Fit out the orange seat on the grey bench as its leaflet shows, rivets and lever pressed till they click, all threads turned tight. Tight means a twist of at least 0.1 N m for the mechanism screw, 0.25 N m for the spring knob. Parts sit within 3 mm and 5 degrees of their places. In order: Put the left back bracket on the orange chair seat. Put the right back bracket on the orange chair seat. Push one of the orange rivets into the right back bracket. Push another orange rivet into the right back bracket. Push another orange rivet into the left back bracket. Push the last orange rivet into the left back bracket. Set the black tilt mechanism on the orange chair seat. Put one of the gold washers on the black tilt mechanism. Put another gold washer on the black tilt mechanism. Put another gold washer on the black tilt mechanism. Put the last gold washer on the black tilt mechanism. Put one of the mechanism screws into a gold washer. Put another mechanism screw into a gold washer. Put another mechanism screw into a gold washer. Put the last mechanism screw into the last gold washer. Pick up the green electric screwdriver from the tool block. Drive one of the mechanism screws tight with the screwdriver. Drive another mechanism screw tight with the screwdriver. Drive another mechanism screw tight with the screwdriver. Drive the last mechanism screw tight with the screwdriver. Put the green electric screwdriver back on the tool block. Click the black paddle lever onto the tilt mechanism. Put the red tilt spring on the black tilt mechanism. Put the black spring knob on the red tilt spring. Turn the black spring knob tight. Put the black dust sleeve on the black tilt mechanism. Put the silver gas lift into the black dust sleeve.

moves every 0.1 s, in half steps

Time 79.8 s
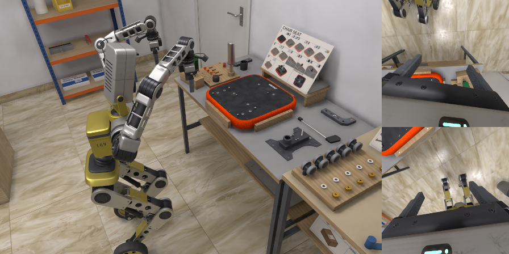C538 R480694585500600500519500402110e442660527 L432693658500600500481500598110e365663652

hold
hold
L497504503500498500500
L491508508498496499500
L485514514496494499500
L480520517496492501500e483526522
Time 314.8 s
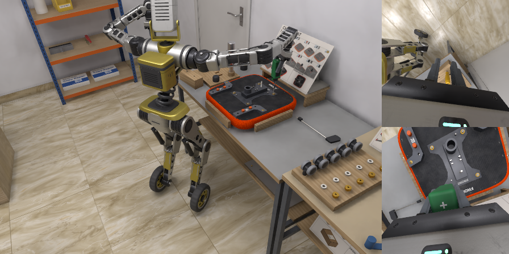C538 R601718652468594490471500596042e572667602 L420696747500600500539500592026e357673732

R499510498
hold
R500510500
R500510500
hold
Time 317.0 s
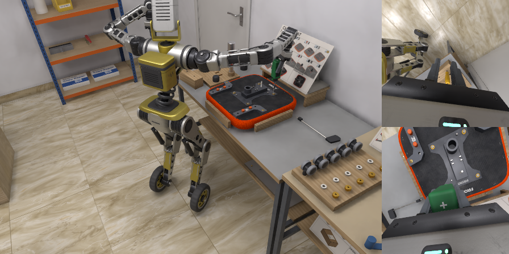C538 R600716652468594490468500595042e572666601 L421696747500600500539500592026e357673732

R432442513500496500500
R416462517499494502500
R409472519499494502500
R403474517499494502500
R403474519499494502500e496490493
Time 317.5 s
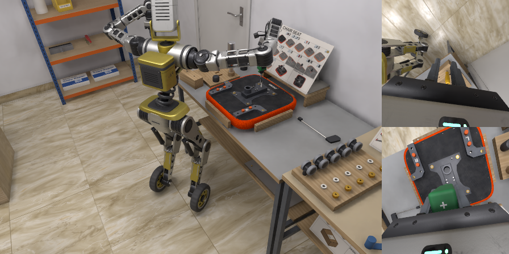C538 R578705656469594488464500593042e571665596 L420696747500600500539500592026e357673732

R407480527499494502500e498482506
R408486536499494502500
R413496548500494500500
R419506557500494500500
R419510562499494502500
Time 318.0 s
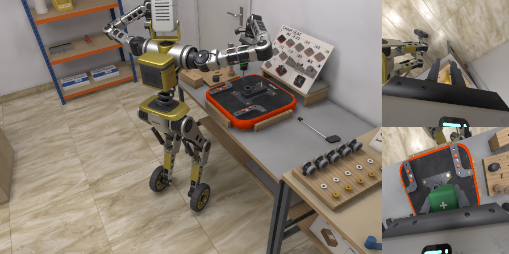C538 R554703667470594486458500591042e571660603 L420696747500600500539500592026e357673732

R419510564499494502500e501470569
R419510564501494502500e496470576
R419510562502494501500e492472577
R421510562500494500500e488476582
R421510562500494500500e483480587
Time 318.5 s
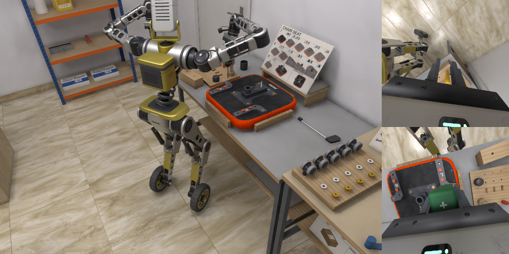C538 R532705683471594484453501588042e570653623 L420696747500600500539500592026e357673732

R419510564502496501500e477482587
R419510564501496502500e472486588
R421510564501494502500e466490588
R421512562500494500500e460492588
R419510562500494500500e454496587
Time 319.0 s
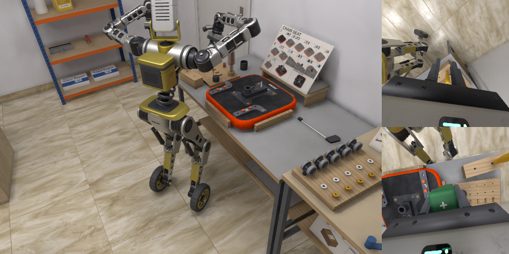C538 R512708698471594482448500586042e561649647 L420696747500600500539500592026e357673732

R419510564502494501500e449500583
R419510562502494501500e442502579
R421510562499494502500
R421510562499496502500
R427512558502496501500
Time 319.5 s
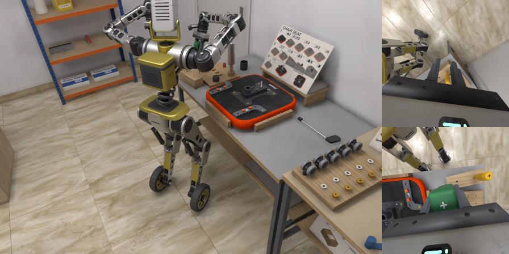C538 R488711717472594480443501582042e545650669 L420696747500600500539500592026e357673732

R449518539502496501500
R473526521
R491520510
hold
hold
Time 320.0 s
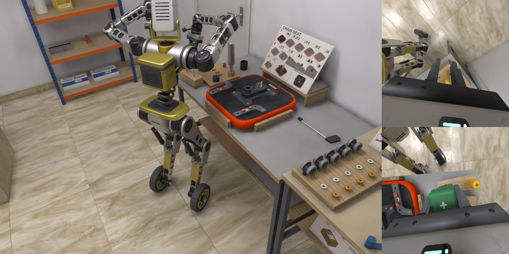C538 R481716723472594480442500581042e538654676 L420696747500600500539500592026e357673732

hold
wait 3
R500506500
R500516500502498499500
R500520500
R500522500
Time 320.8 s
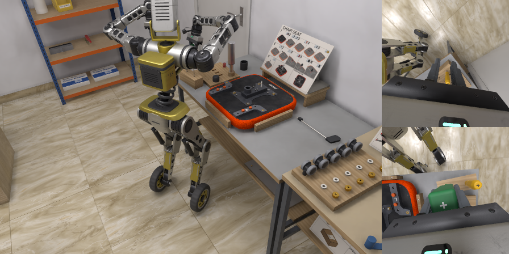C538 R481719723473594481441499581042e538655676 L420696747500600500539500592026e357673732

R500536500
R500550500
R500550500
R500544500
R500536500
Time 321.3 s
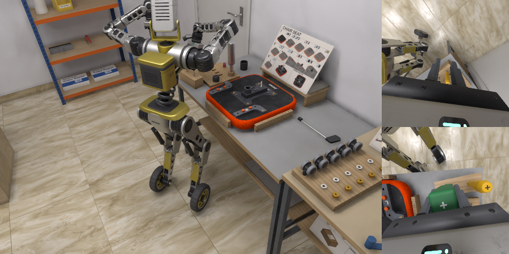C538 R481730723473594481441499581042e538661678 L420696747500600500539500592026e357673732

R500528500
R500514500
R500504500
hold
hold
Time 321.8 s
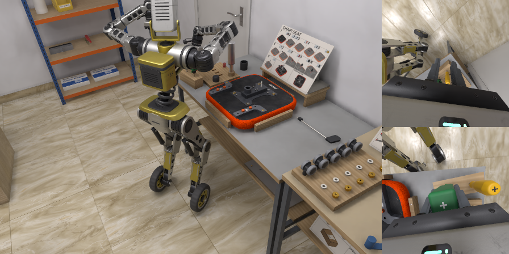C538 R481736723473594481441499581042e538663678 L420696747500600500539500592026e357673732

R500498500500500500523
hold
hold
hold
R501498498
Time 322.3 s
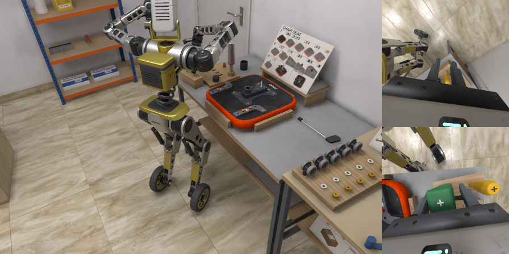C538 R481735723473594481441499581065e538663678 L420696747500600500539500592026e357673732

R501478498
R500454500
R500426500
R504410499500502500500
R523422484501512498500
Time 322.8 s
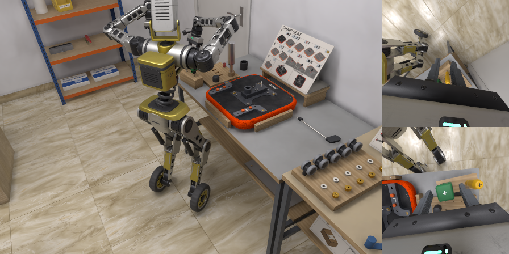C538 R482718722473595482443499582065e539656676 L420696747500600500539500592026e357673732

R544446465501520496497
R565472450501524496500
R578492441501524496497
R583500439501524496500e565480415
R583500437501524496500
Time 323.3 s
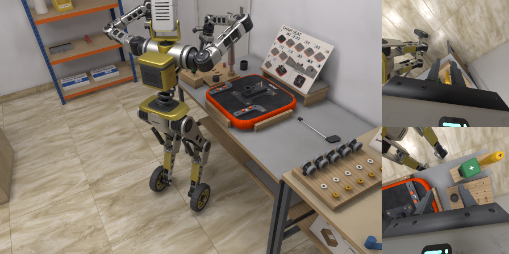C538 R499713709473596489461499592060e554647657 L420696747500600500539500592026e357673732

R583500437501522496500
R585502437499522496497
R585500437500524494500
R584500435500524494500
R584500435499524496500
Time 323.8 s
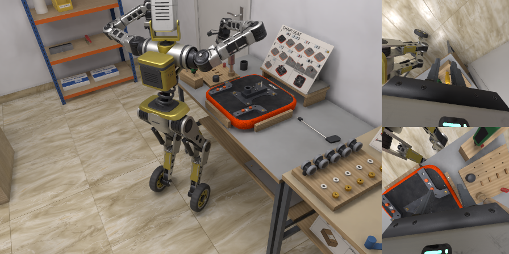C538 R524713690476597497485499599057e567648630 L420696747500600500539500592026e357673732

R585502437499524496496
R585502437500522494500e510524403
R584500435498522493500
R584498435497524495500
R586500435497524495497
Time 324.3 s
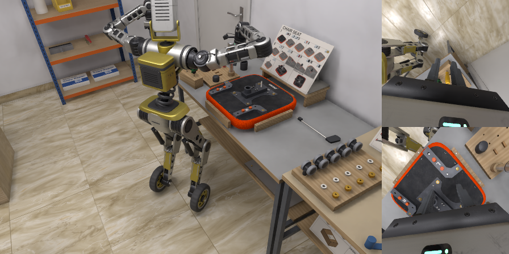C538 R547713672480598502508499600050e570657602 L420696747500600500539500592026e357673732

R588502436498524493500
R588500436498524493500
R588500436497524495500
R588500436497524495496
R588500436498522493500
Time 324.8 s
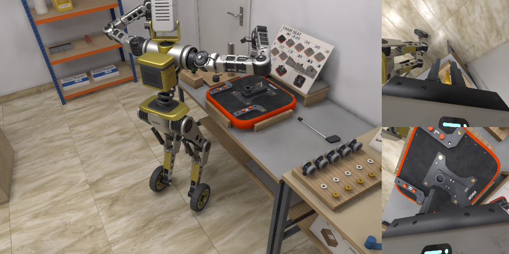C538 R571713655485599505530499595046e567672584 L420696747500600500539500592026e357673732

R586500435498522493500
R586510435495524494500
R583524437495526494496
R578542441495526494500
R572560446495524494500
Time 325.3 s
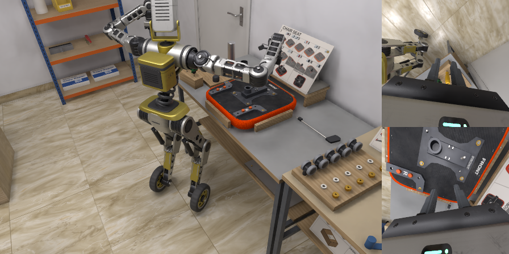C538 R592720638490599506551500586042e562681575 L420696747500600500539500592026e357673732

R568570451497524495500
R566572453497524495497
R564572452495524494500
R562572452495524494500
R562572452495524494500
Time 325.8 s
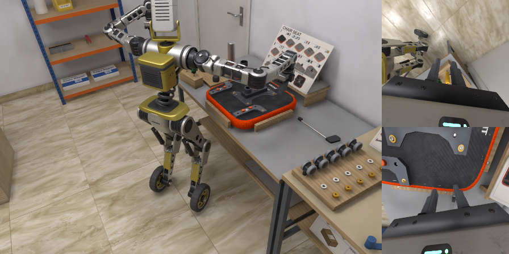C538 R610740625495600504569501572039e560683573 L420696747500600500539500592026e357673732

R564572452495524494496
R564572452495524494500
R564572452497524495500
R563570454497524497500
R561568455495522496500
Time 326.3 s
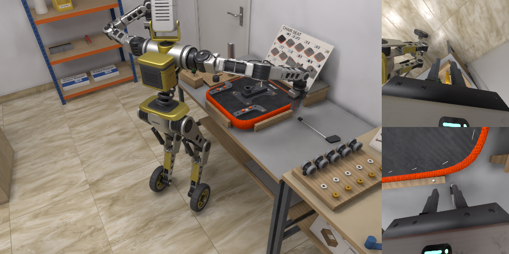C538 R626760612498600501584501554035e566678581 L420696747500600500539500592026e357673732

R550556465497518495500e525512555 Le499500502
R537538473497514495497e513526539
R521520485
hold
hold
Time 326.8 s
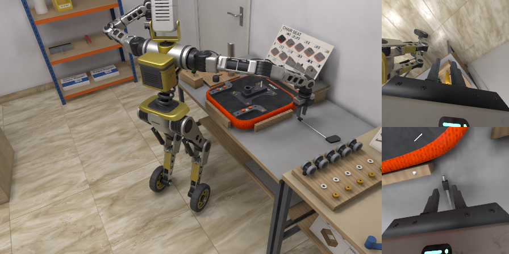C538 R633767607500600500588500547032e570681591 L420696747500600500539500592026e357673732

hold
hold
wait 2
R499516502500502500496
R501532502502504501492
R501538502
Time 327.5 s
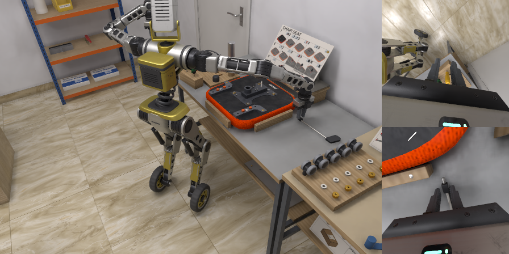C538 R633771607500600500589500546024e571683593 L420696747500600500539500592026e357673732

R500532500
R500520500
hold
hold
hold
R500500500500500500477
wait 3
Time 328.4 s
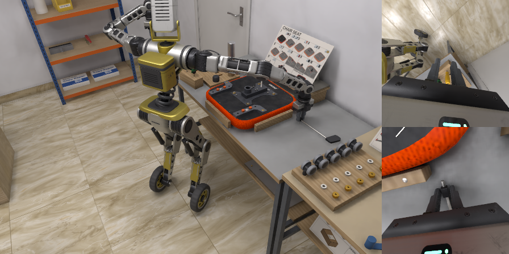C538 R633775608500600501589500546024e571685596 L420696747500600500539500592026e357673732

hold
hold
hold
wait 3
R498478499
R495454496500496500500
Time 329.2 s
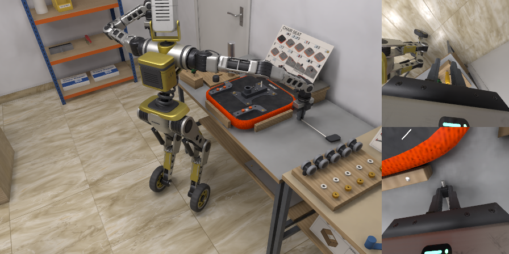C538 R633772607500600501589500546016e571684594 L420696747500600500539500592026e357673732

R481434488498476499500
R466424480498454499500
R455420474500440500500
R450422471499434502500
R448424470499432502500
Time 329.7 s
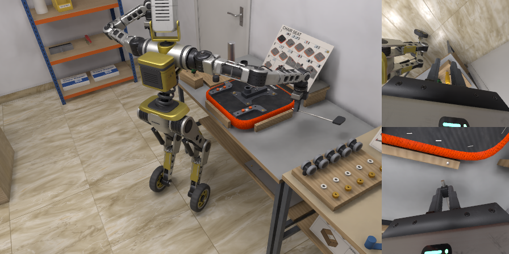C538 R622752601500600500556499583015e560680572 L420696747500600500539500592026e357673732

R446426472499432502500
R445428475499432502500
R443430481498432501500
R437442496498432499500
R430454511500432500500
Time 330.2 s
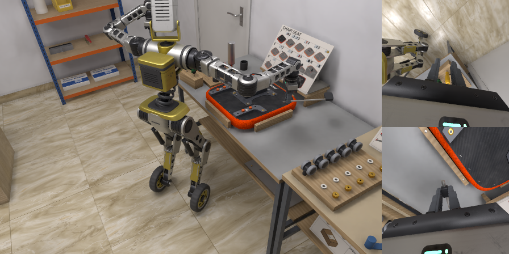C538 R606734597501600500495500600015e547682558 L420696747500600500539500592026e357673732

R423466528499432502500
R419474541499432502500e472508481
R419480547499432502500e481510488
R426484553501430502500
R440492564501430502500
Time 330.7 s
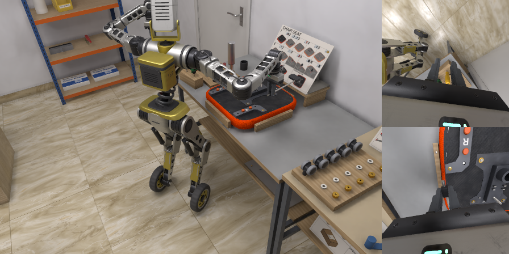C538 R586727609500600499435501576015e540683554 L420696747500600500539500592026e357672731

R455500576501432502500
R468510587501432502500e548492535
R479516592502432501500e554494543
R483518595502432499500
R485518594502434499500
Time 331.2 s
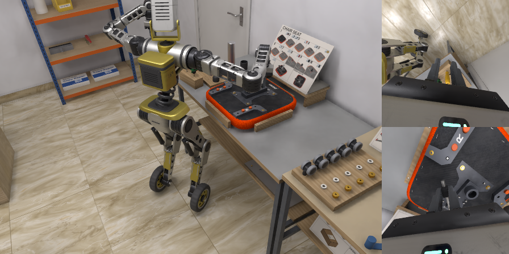C538 R578731633500600499402500520015e553680564 L420696747500600500539500592026e357672732

R484528589500434500500
R487534588502434501500
R490542583502434501500
R493548575502438501500
R497546553504456501500
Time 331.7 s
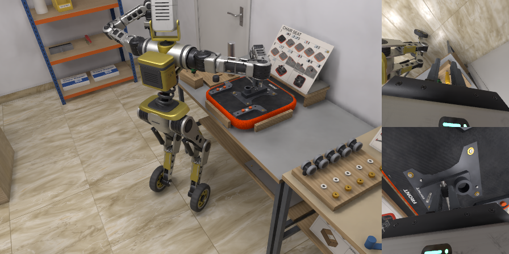C538 R575742655500600499408499460015e567677583 L420696747500600500539500592026e357672731

R498540529504476501500
R499522512502490499500
hold
R500500500
R501500498501500502500
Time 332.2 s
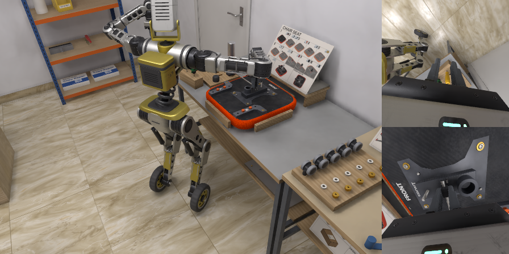C538 R575746658501600500411500454015e569678587 L420696747500600500539500592026e357672731

hold
R500498500
hold
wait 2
R499504502504500501500
R497508503506500502500
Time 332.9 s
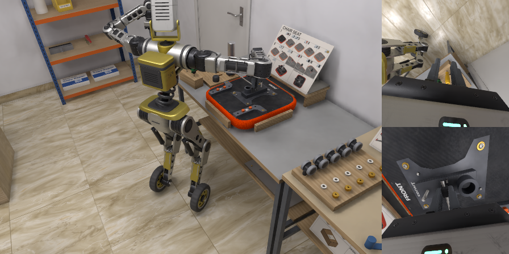C538 R575747658500600501411500454015e569678587 L420696747500600500539500592026e357672731

R498512501
R498514501
R499516502
R500514500
hold
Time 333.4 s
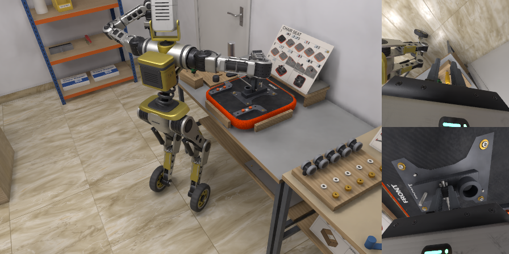C538 R575750658500600501411500454015e569678587 L420696747500600500539500592026e357672731

R500504500
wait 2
R500510500
R500518500
R500524500
R500530500
R500530500
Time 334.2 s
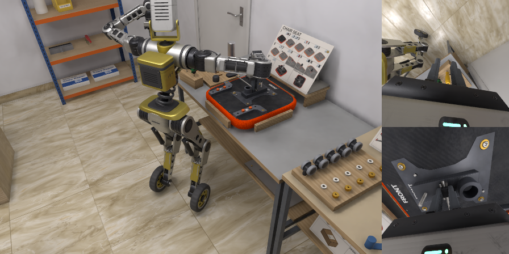C538 R575750658500600502411501454016e569678587 L420696747500600500539500592026e357672731

R500528500
R500512500
R500496500
R500492500
hold
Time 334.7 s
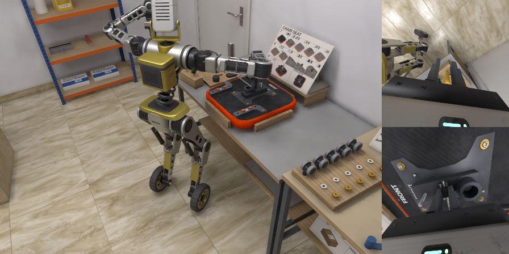C538 R575751658499600502411500454015e569679587 L420696747500600500539500592026e357672732

R499490502
hold
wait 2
R500492500500500500511
hold
hold
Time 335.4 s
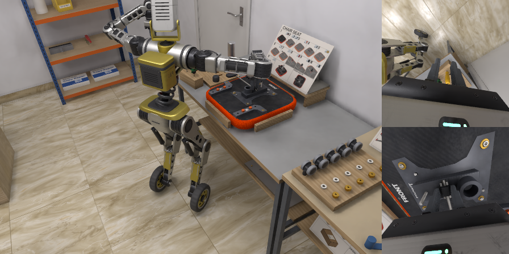C538 R575749658500600502411501454026e569678587 L420696747500600500539500592026e357672732

hold
R498490499
R498468499
R500442500
R500418500
